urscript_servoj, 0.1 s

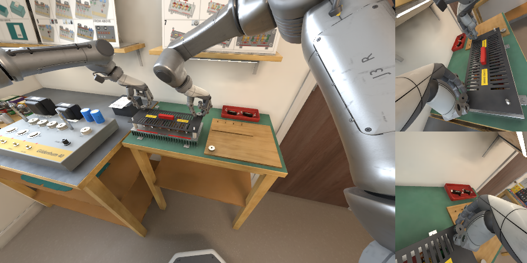R joints 127 27 -122 76 -68 86 -53, 633 -50 98, 0 0 -100, 33 -95 0, 22, tips 16 34 134, 26 71 136, 7 72 135, -11 47 60. L joints 98 61 -87 81 132 -60 -44, 720 211 99, 0 0 -100, -26 97 0, 22, tips 16 -32 134, 26 -70 135, 7 -70 135, -11 -47 60. Torso joints 563. Base. Head -5 41. Camera 142 -5 420, 75 -6 -65, -8 -100 0
servoj([2.2135, 0.4637, -2.1371, 1.3261, -1.1940, 1.5039, -0.9219]) # right
rq_move(201) # right
set_thumb([0.016, 0.034, 0.134]) # right
set_index([0.026, 0.071, 0.136]) # right
set_middle([0.007, 0.072, 0.135]) # right
set_ring([-0.011, 0.047, 0.060]) # right
servoj([1.7027, 1.0643, -1.5173, 1.4094, 2.3033, -1.0426, -0.7677]) # left
rq_move(202) # left
set_thumb([0.016, -0.032, 0.134]) # left
set_index([0.026, -0.070, 0.135]) # left
set_middle([0.007, -0.070, 0.135]) # left
set_ring([-0.011, -0.047, 0.060]) # left
set_torso([0.563])
set_base([0.000, 0.000, 0.0000])
set_head([-0.0823, 0.7078])

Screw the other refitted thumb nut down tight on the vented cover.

servoj([2.2434, 0.5695, -2.1023, 1.5173, -1.3832, 1.2802, -1.1688]) # right
rq_move(194) # right
set_thumb([0.016, 0.032, 0.134]) # right
set_index([0.026, 0.073, 0.136]) # right
set_middle([0.007, 0.075, 0.135]) # right
servoj([1.8624, 1.1374, -1.7907, 1.6652, 2.0562, -0.6976, -0.1358]) # left
rq_move(193) # left
set_thumb([0.016, -0.030, 0.134]) # left
set_index([0.026, -0.073, 0.135]) # left
set_middle([0.007, -0.073, 0.135]) # left
set_torso([0.564])
set_base([0.000, 0.000, -0.0008])
